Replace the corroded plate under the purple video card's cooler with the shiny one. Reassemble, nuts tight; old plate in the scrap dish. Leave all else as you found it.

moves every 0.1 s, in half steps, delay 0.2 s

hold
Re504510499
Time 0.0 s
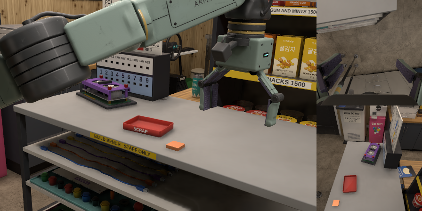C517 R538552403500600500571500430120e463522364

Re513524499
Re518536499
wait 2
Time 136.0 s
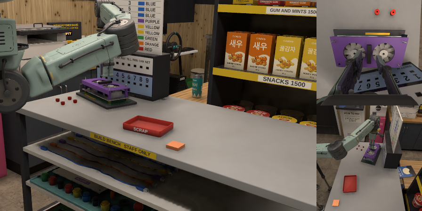C517 R449572599500600500437500578034e474529514

R501536501
R500528500500500500466
R499518499
R500508500
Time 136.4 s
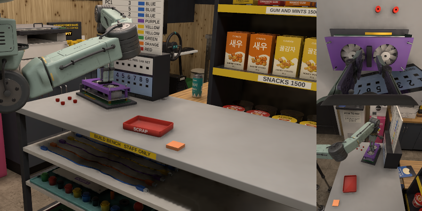C517 R449578599500600500437500578034e475533514

hold
R500500500
hold
hold
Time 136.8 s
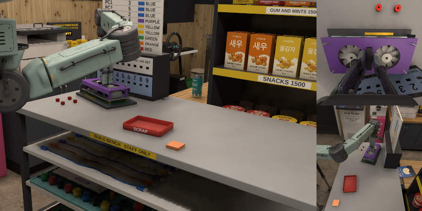C517 R449580599500600500437500578014e476533514

hold
hold
R500486500e496488498
R500470500e493480498
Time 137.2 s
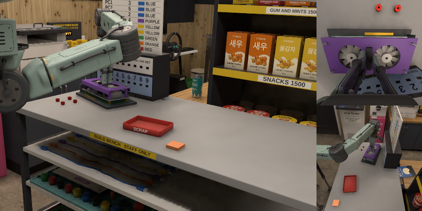C517 R449580599500600500437500578014e476533514

R500450500e489474502
R500438500e486472502
R500438500e486472502
R500446500e487476504
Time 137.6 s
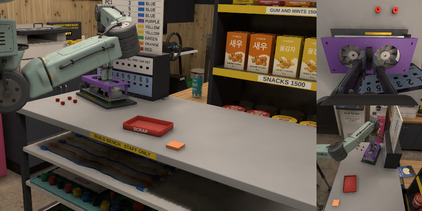C517 R449573599500600500437500578013e473528514

R500460500e490482501
R499472493e494486497
R496482463e514488471
R491486429e533488442
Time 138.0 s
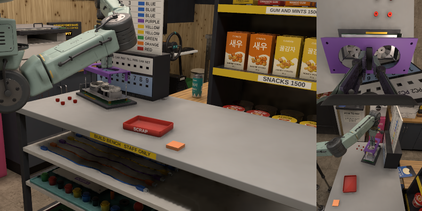C517 R449562599500600500437500578013e471524514

R488492408e541490426
R486498403499502501500e538494423
R488500402e535498423
R488500402e530498423
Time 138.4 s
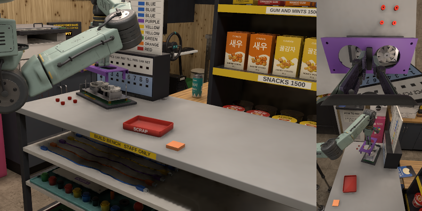C517 R446560582501600501438500578013e479522500

R486500403e525500424
R486502403e522502424
R489514406e521508426
R490530416e521518431
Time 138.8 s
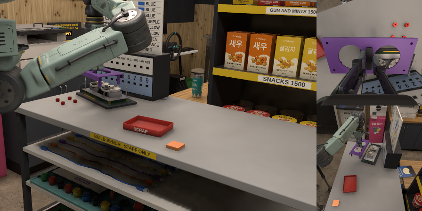C517 R444560564501600501438500578013e484522483

R492560442e519530453
R495582472e518538475
R499596490e517544489
R500592497e516542496
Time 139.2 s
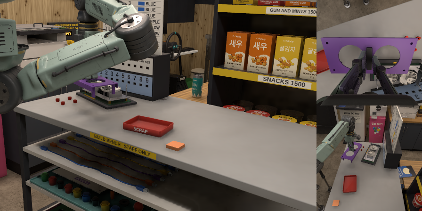C517 R442572548500600500438500579013e488527473

R499566499e511532498
R499540499e507520496
R500520500
R500510500500500500519
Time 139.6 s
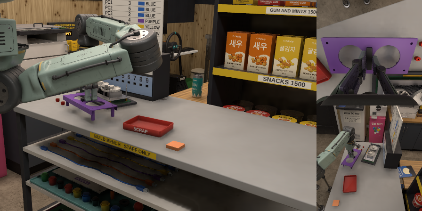C517 R442587548500600500438500578013e491534473

R500504500
hold
hold
hold
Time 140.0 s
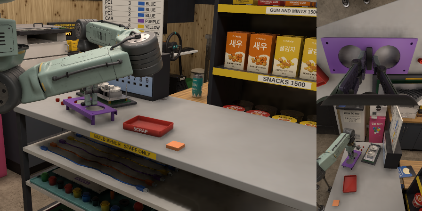C517 R442588548500600500438500578026e491535473

hold
hold
hold
R500474500
R500444503500506500540
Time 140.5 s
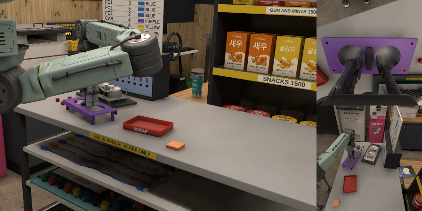C517 R442588548500600500438500578033e491535473

R502424520500540500540e481444509
R506424544500576500540e471426522
R509446577500590500540e475456556
R512478598500586500540e480488581
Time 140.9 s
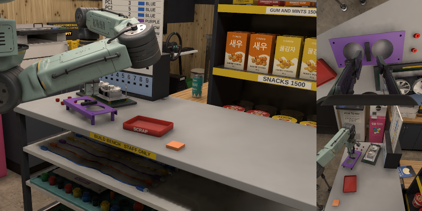C517 R443572554500600500471500596049e487525475

R515498609500582500540
R516502614501580499540e474508593
R515502609501578499540e471514590
R516506611501580499533e463504586
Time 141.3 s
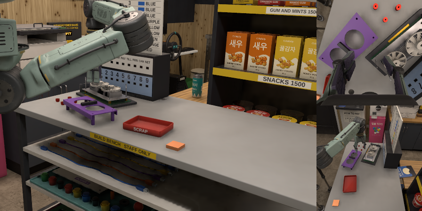C517 R445571574500600499523501597079e482523493

R513510608501582499500e456496582
R512514598501578499500e456500574
R509512560501548499500
hold
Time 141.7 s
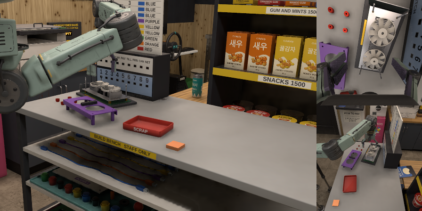C517 R449573598499600499576501564112e473524511

R501502501504502499500
hold
hold
hold
